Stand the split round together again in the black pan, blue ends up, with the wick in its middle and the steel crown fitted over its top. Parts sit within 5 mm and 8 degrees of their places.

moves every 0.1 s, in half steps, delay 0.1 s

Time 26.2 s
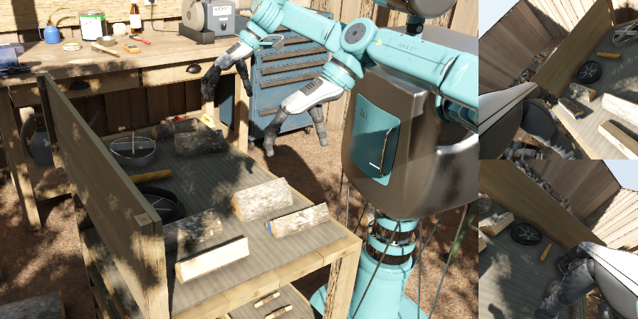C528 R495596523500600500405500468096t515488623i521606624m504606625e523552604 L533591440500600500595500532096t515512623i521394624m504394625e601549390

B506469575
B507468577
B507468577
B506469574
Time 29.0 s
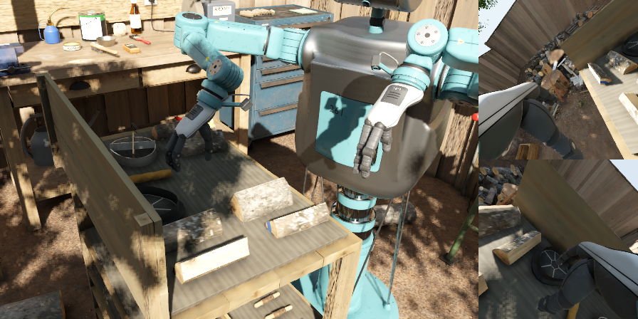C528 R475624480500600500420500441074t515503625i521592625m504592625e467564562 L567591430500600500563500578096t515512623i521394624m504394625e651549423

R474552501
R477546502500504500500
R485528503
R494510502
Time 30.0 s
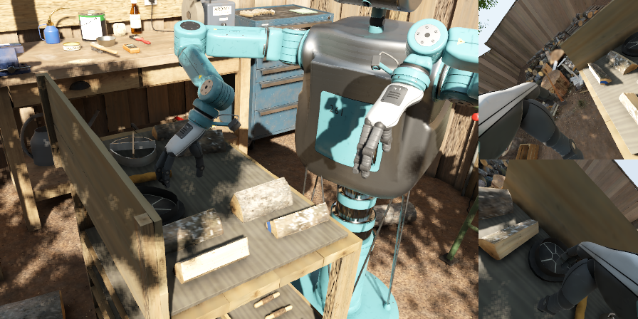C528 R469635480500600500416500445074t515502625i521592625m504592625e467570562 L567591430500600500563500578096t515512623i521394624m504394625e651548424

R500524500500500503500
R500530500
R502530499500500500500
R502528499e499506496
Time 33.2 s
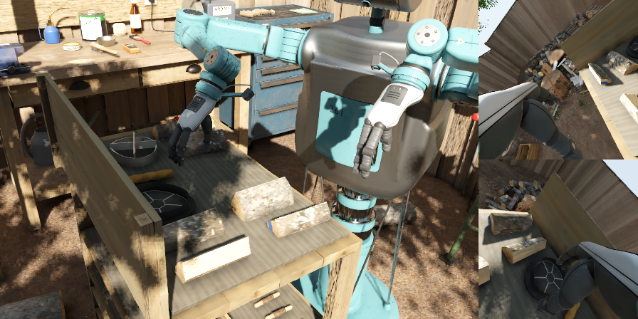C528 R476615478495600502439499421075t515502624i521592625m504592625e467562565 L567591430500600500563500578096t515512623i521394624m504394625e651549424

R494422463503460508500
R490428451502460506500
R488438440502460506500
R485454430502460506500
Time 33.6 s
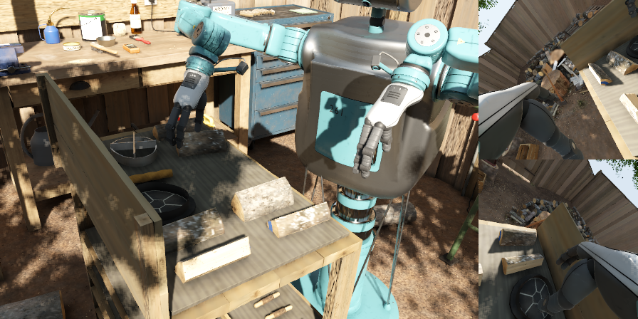C528 R474600470490599502464498407075t515502624i521592625m504592625e469556563 L567591430500600500563500578096t515512623i521394624m504394625e651548424

R482468422500460507500e512492440
R480486416499460508500e514498436
R480502416499460508500
R483522419497462507500
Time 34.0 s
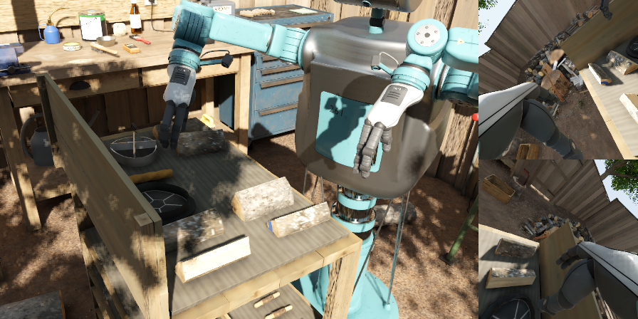C528 R471594453485599499492498400075t515502624i521592625m504592625e471554551 L567591430500600500563500578096t515512623i521394624m504394625e651549423

R483540427497462507500
R487560446497460507500
R490576465497460507500
R495586482496460508500
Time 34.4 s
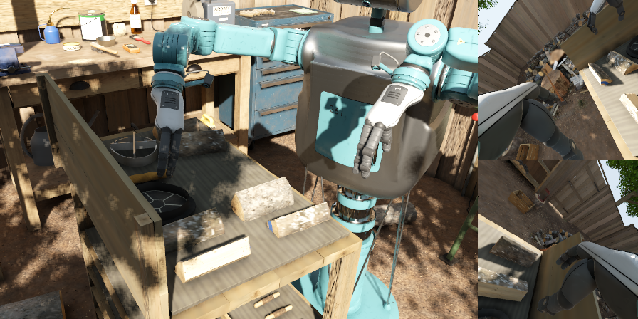C528 R468603439482598493520497402075t515502624i521592625m504592625e474561538 L567591430500600500563500578096t515512623i521394624m504394625e651549424

R497590492496460508500
R500590500496460508500e499554496
R500588503495462506500e502552496
R500578503498474504500
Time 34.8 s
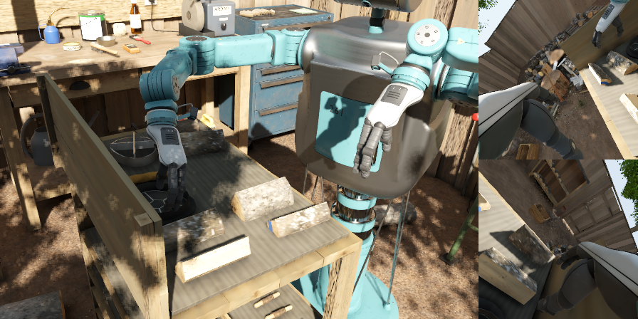C528 R467622438480597485547496412075t515502624i521592625m504592625e474574535 L567591430500600500563500578096t515512623i521394624m504394625e651549424

R498566501498486501500
R500538500
hold
hold
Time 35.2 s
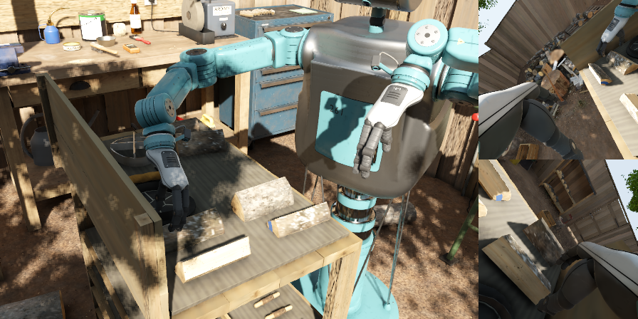C528 R467633438481597482555495417075t515502625i521592625m504592625e475582534 L567591430500600500563500578096t515512623i521394624m504394625e651548424

hold
hold
R497512500501500502500
R496526498
R496540498
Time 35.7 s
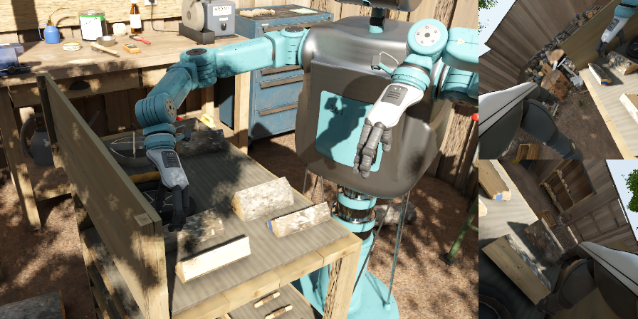C528 R467634438481597482555496416075t515502625i521592625m504592625e475582534 L567591430500600500563500578096t515512623i521394624m504394625e651548424

R497546495
R495550496
R497544495t500502500i500498500m500498500
R498534497t500503500m500499500
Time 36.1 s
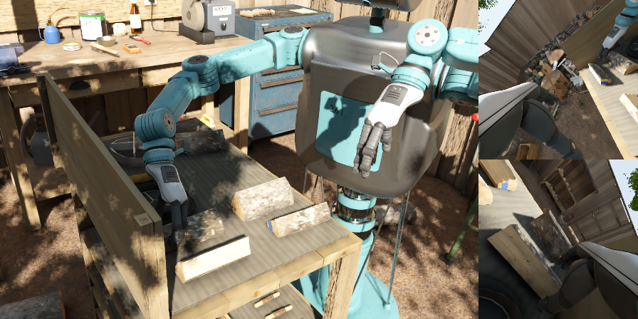C528 R466643437481597483555496416075t515502625i521592625m504592625e477587532 L567591430500600500563500578096t515512623i521394624m504394625e651548424

R499524498t500508500i500496500m500497500
R497514500t500502500i500499500m500499500
Rt500499500
hold
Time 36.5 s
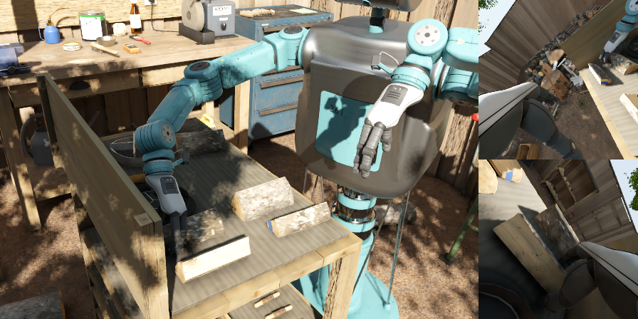C528 R465648437481597482555496416067t515507625i521589625m504589625e479590531 L567591430500600500563500578096t515512623i521394624m504394625e651548424

Rt500502500i500498500m500497500
Rt500504500i500495500m500495500
Rm500495500
Rt500504500i500495500m500495500
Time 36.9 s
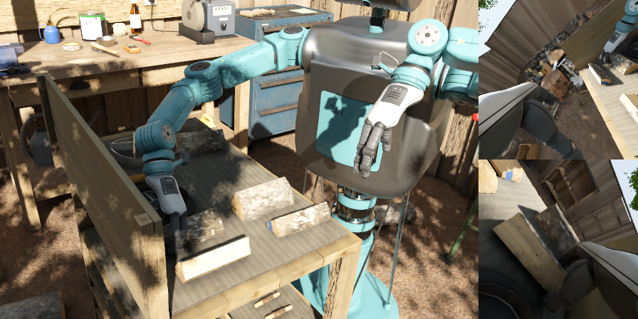C528 R465648437480597483555496416064t515507625i521587625m504587625e479590531 L567591430500600500563500578096t515512623i521394624m504394625e651548424

Rt500504500i500495500m500495500
Ri501500500m500495500
Rt500504500i500501500m500495500
Rt499500500i500499500m500499500
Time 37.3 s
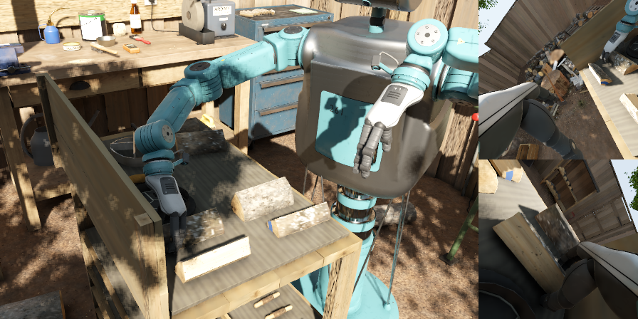C528 R465648437480597483555496416058t515509624i521583626m504581625e479590531 L567591430500600500563500578096t515512623i521394624m504394625e651548424

Rt500505500i500496500m500499500
Rt500511499i500492499m500497499
Rt501515499i500491499m500496499
Ri499493499
Rt501515499i499491499m500494499
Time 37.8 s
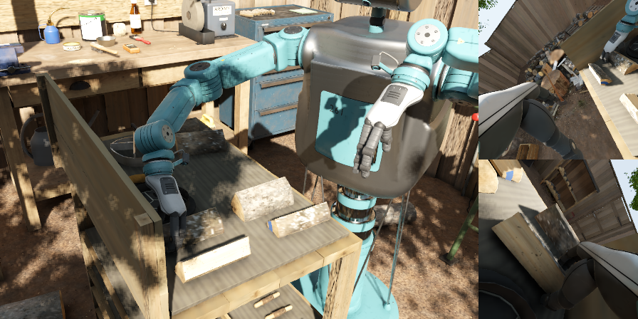C528 R465648437480597483555496416055t515510624i521581625m504580625e479590531 L567591430500600500563500578096t515512623i521394624m504394625e651548424

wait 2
R496466498
R492432496500498497500e492462496
R492424496500498497500t501514499i500491500m500494499
R497442500502498496500
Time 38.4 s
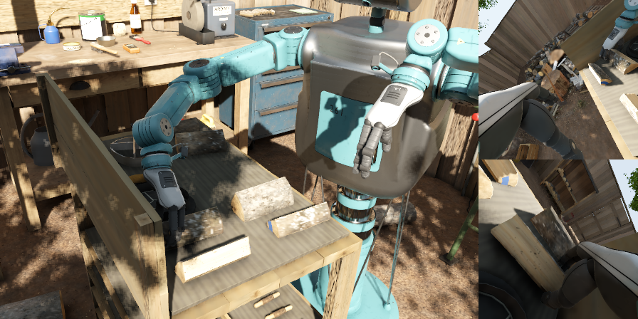C528 R465642436481597483555496417051t515513624i521579625m504579625e478587531 L567591430500600500563500578096t515512623i521394624m504394625e651548424

R502452503503498498500
R506456505503498498500
R513458508503498498500
R517462510503498498500
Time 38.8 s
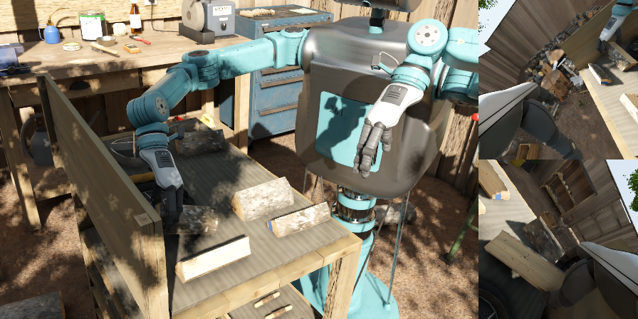C528 R465631437483597484556496418050t516513625i521578626m504578625e477581531 L567591430500600500563500578096t515512623i521394624m504394625e651549424

R522464514503498498500
R524466517504498495500
R529470521i500495499m500493499
R533474523503500498500e486478522
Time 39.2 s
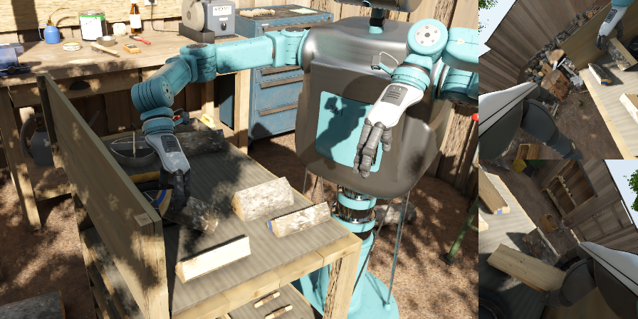C528 R469624440486598486558497418049t516514625i521576626m504579625e475578534 L567591430500600500563500578096t515512623i521394624m504394625e651549424

R536478524503500498500e487478524
R539482524505498497500e490482521
R540486526505498497500
R541490527505498497500
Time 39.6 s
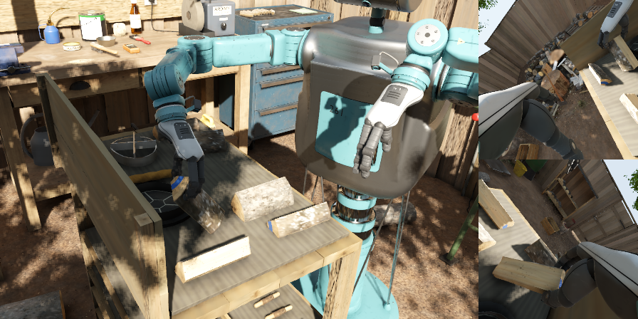C528 R477619444487598488558498418048t516514625i521575625m504578626e472574539 L567591430500600500563500578096t515512623i521394624m504394625e651549423

R541494527505498497500t499514498i500494499m501490498
R541498527505500497500
R541502527
R539504524504500499500
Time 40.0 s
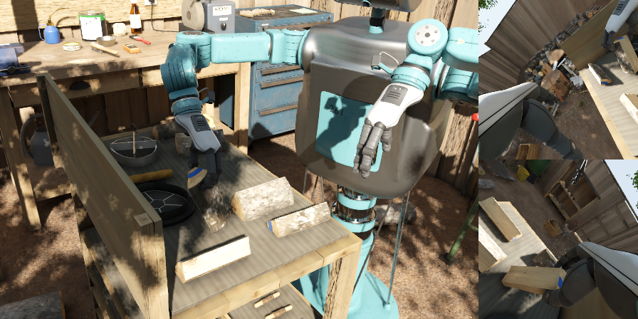C528 R485617450489599491558499419045t515515624i521574625m504576625e471572543 L567591430500600500563500578096t515512623i521394624m504394625e651549423

R526498516499500506500
R512490506492500510500e496482515
R502482503489500515500
R501478502490498514500
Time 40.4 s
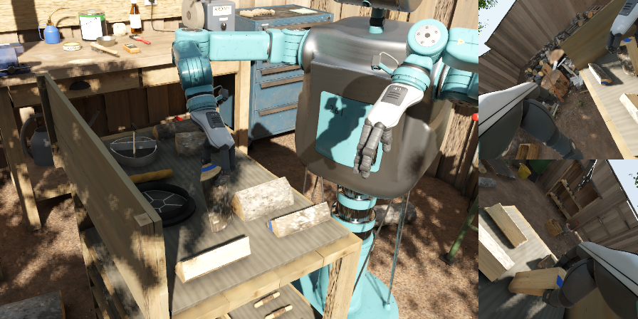C528 R491616454486598490558500419044t515516624i521573625m504576625e470570547 L567591430500600500563500578096t515512623i521394624m504394625e651549423

R503484500494500509500
R502492499497500502500
Rt501513498
hold
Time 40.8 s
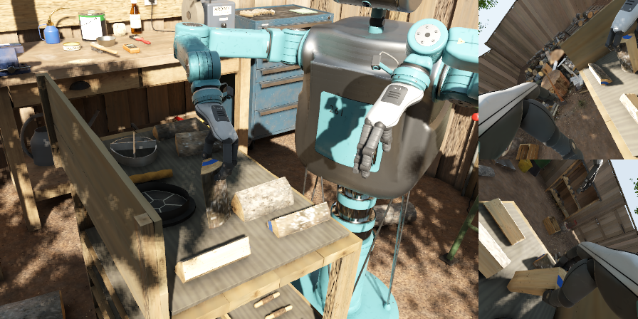C528 R491613454479597485558500419044t515516624i521573625m504576625e469568549 L567591430500600500563500578096t515512623i521394624m504394625e651549423

hold
R500476500
R500450500
R500426500
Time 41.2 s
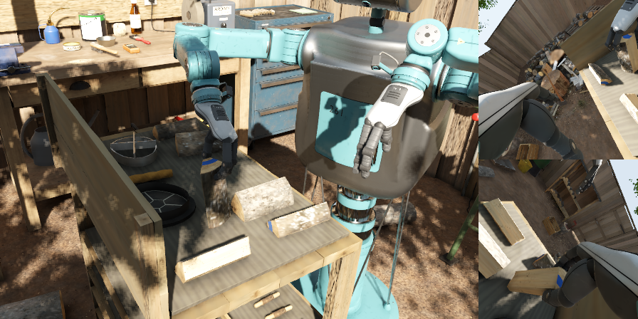C528 R491612454479597485559500419044t515516624i521573625m504576625e469567549 L567591430500600500563500578096t515512623i521394624m504394625e651549423

R501418502
R501422502
R500438500e508466497
R500464500e505480497
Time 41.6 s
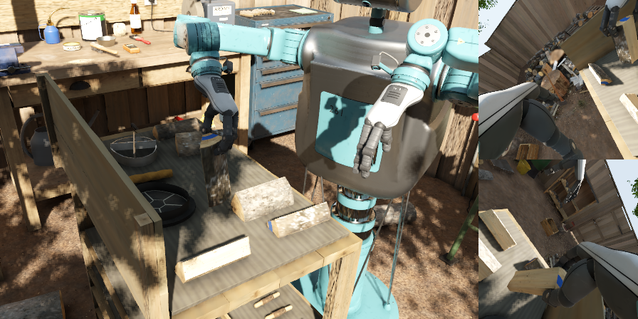C528 R491596454479597485559500419044t516516624i521573625m504576625e470561548 L567591430500600500563500578096t515512623i521394624m504394625e651549424

R500486500e502494499
hold
hold
hold
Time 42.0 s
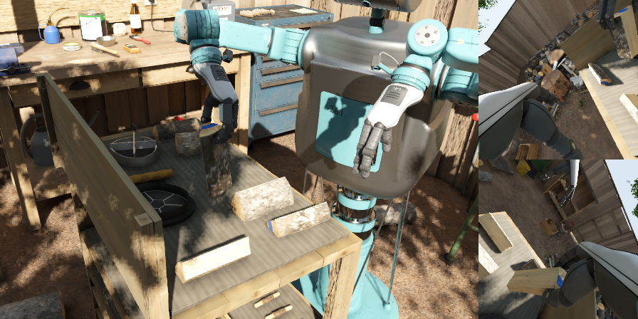C528 R490592454479597485559500419044t516516624i521573625m504576625e471559548 L567591430500600500563500578096t515512623i521394624m504394625e651549424

B498497504
B494487517
B488473534
B483461549
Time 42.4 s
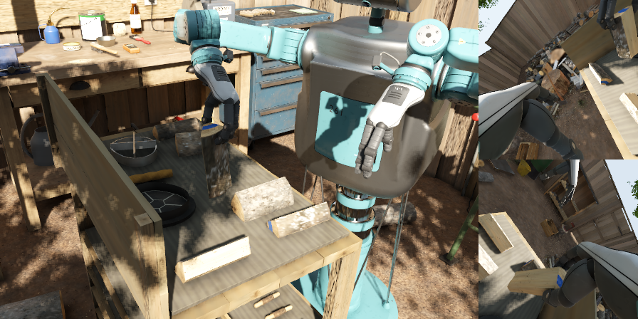C528 R492592453479597485560500420044t516516624i521573625m504576625e470559547 L568591431500600500561500579096t515512623i521394624m504394625e653549427

B480453560
B479449564
B480451562
B483457554
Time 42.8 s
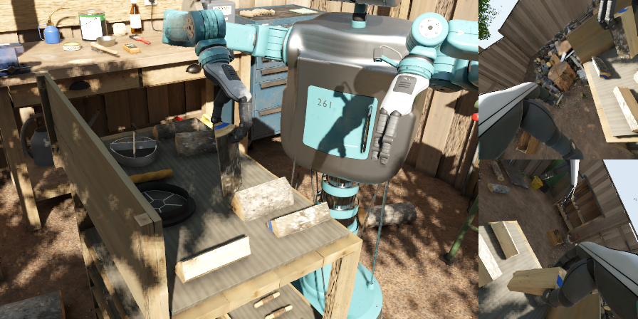C528 R499592455483597481574500433044t516516624i521573625m504576625e459559542 L578591448500600500545500589096t515512623i521394624m504394625e663549464

B487468542
B492481525
hold
hold
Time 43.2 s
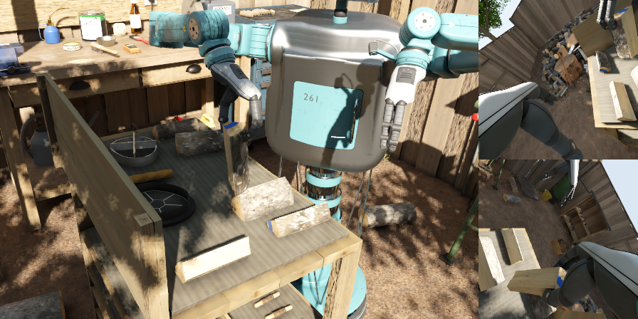C528 R502592456485597479581500442044t516516624i521573625m504576625e454559539 L582591458500600500535500594096t515512623i521394624m504394625e665549478

hold
hold
hold
hold
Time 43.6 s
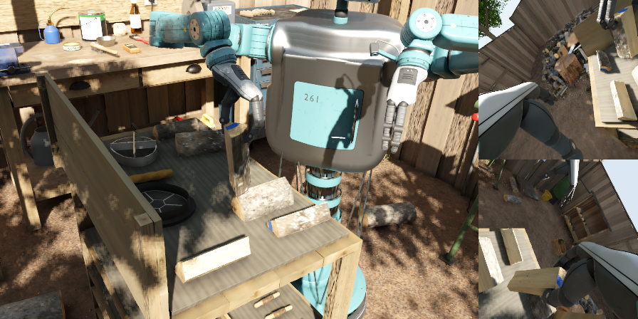C528 R503592456485597479581500441044t516516624i521573625m504576625e454559539 L583591457500600500535500594096t515512623i521394624m504394625e665549478

hold
R488504514498484501500t500516497i500494499m500491497
R472510527497470502500t500520496i500491498m500489497
R464514535497464502500t500521496
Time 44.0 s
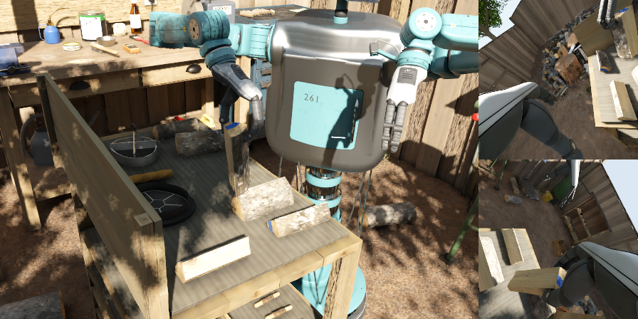C528 R502592457486596478583500445044t516516624i521573625m504576625e454559539 L583591457500600500535500594096t515512623i521394624m504394625e665549478

R464512535497462502500t500522496i499490498m500487497
R465510534497462502500
R464508535498462501500
R464504535497462500500m501488497
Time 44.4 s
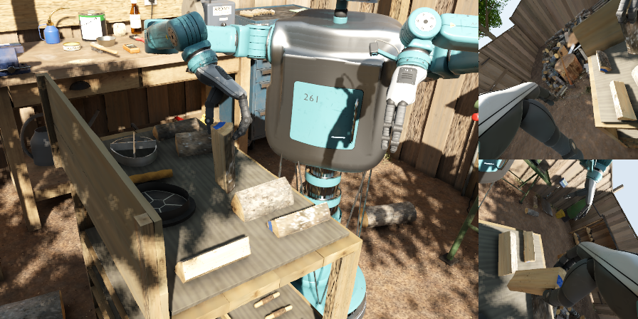C528 R495595464491596472595500469043t515516624i521573625m503576626e449565545 L582591457500600500535500594096t515512623i521394624m504394625e665549478

R462502534496462501500
R462502534497462502500e491506519
R464500535497462502500e493502515
R464500535496462501500e494504512
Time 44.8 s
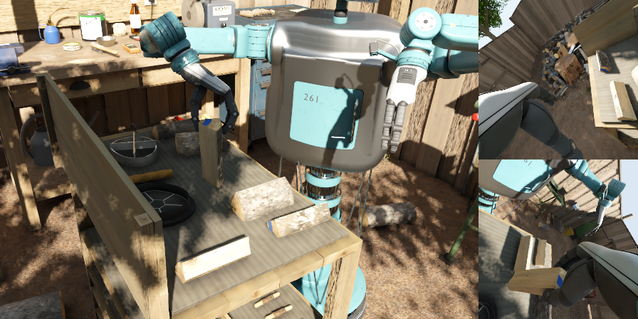C528 R487596471498595468600500496043t515516624i521573625m504576626e447568549 L582591457500600500535500594096t515512623i521394624m504394625e665549478

R462502534497462500500e496506508
R459504529497462500500
R457506525497462500500
R458512520496462501500
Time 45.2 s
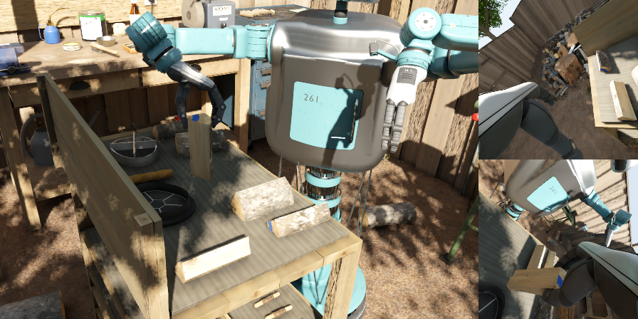C528 R480596477508594466597500523043t515516624i521573625m504576626e446569551 L582591457500600500535500594096t515512623i521394624m504394625e665549478

R455518512496462501500
R455524502497464500500
R457530494497468500500
R458534488498480501500
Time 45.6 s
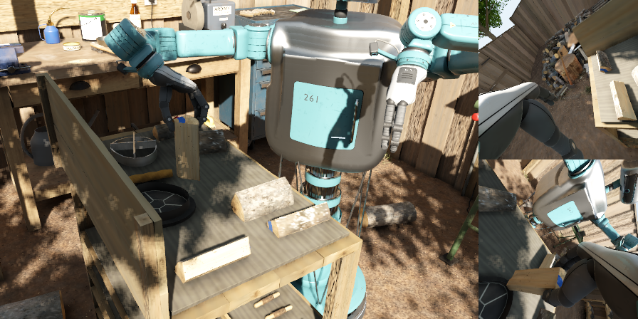C528 R471600480518593467588500548043t515516624i521573625m504576626e447571548 L582591457500600500535500594096t515512623i521394624m504394625e665549478

R460534484
R475522488
hold
R500500500
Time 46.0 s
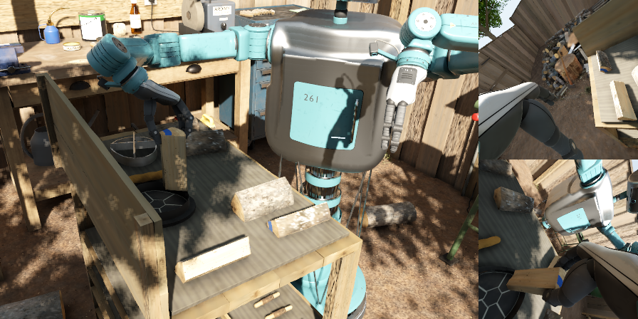C528 R463606478521592468583501556043t515516624i521573625m504576626e450573543 L582591457500600500535500594096t515512623i521394624m504394625e665549478

hold
hold
R497498500497498500500
R497498500496496498500
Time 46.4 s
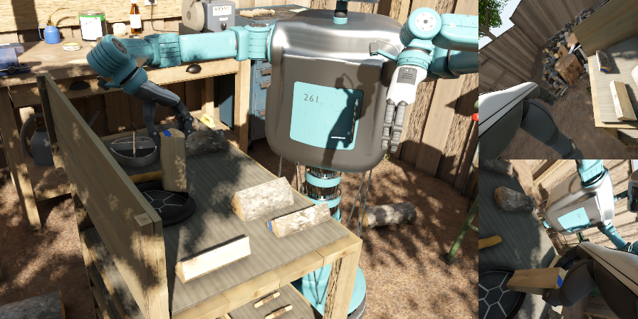C528 R463607478520593468583501556043t515516624i521573625m504576626e450573543 L582591457500600500535500594096t515512623i521394624m504394625e665549478

R497500500496496498500
R497502500
R497504500497498500500
R500506500
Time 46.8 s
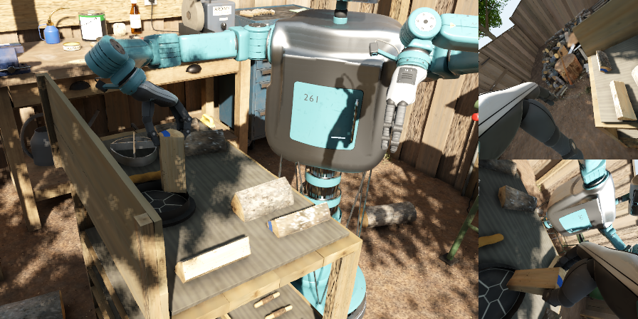C528 R463607478522592466582502558043t515516624i521573625m504576626e450573543 L582591457500600500535500594096t515512623i521394624m504394625e665549478

R500512500
R500516500
R500520500
R501522502t499522496m501487496e497504507
